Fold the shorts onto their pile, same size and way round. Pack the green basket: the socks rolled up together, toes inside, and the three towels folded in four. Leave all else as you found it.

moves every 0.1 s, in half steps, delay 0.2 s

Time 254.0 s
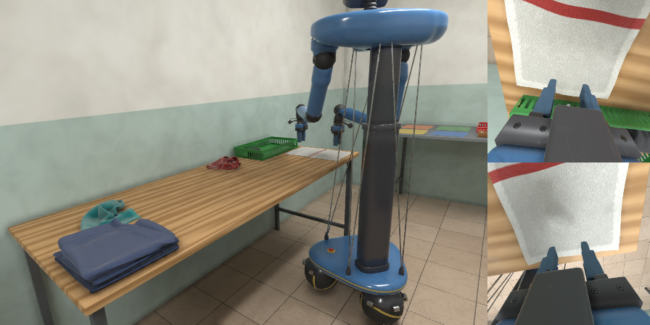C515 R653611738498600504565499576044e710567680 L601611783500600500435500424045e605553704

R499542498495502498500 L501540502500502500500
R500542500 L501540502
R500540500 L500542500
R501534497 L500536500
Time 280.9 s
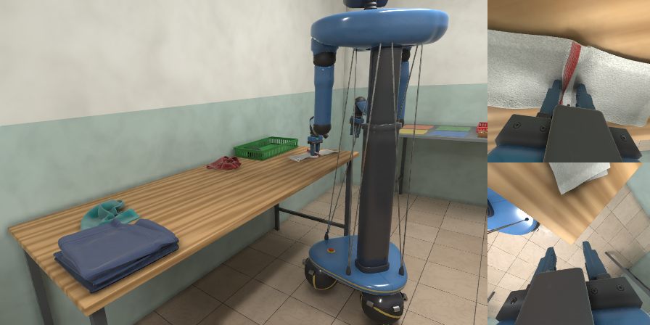C515 R687599753493599514482485597050e714567673 L617627746500600501587500549032e609566666

L504508500500500500490
L504508500499500498491
hold
L503508501500500500494
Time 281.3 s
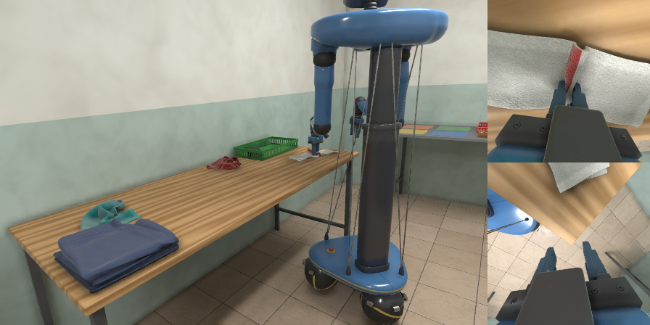C515 R687599753493599514482485597050e714567673 L619627746500600501587500549013e609566667

L504508500500500500494
L504508500498500501495
L504508500498500501495
L504508500499500498495
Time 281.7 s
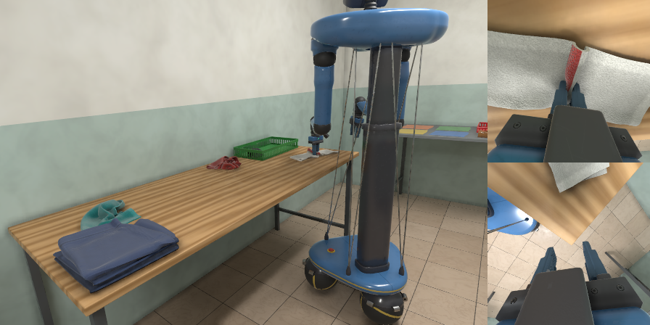C515 R686599753493599514482485597050e714567673 L619627746500600501587500549011e609566667

L502508499
hold
hold
hold
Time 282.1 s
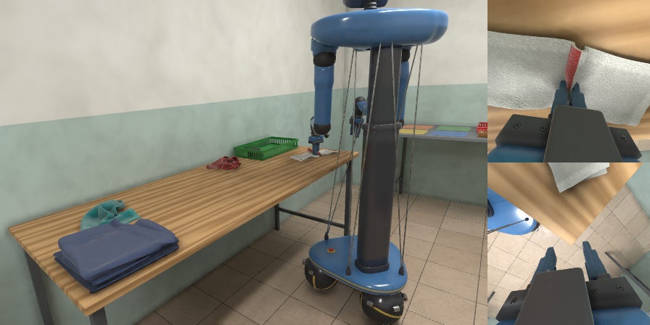C515 R686599753493599514482485597050e714567673 L619627747500600500587500549011e609566667

hold
L502498499
L500488500
L499474503
L498458505
L495446508501500502500
